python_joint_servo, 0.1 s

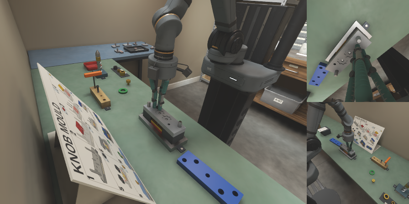R joints -17 23 23 128 -10 34 -8, 492 9 907, -1 -1 -100, -10 -100 1, 12. Torso joints 761. Base. Camera 833 408 1266, -52 -66 -55, -81 58 7
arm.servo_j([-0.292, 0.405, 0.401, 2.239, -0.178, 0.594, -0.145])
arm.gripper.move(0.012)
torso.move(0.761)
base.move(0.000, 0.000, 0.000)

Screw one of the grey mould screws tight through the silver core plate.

arm.servo_j([-0.260, 0.357, 0.394, 2.250, -0.177, 0.588, -0.323])
arm.gripper.move(0.000)
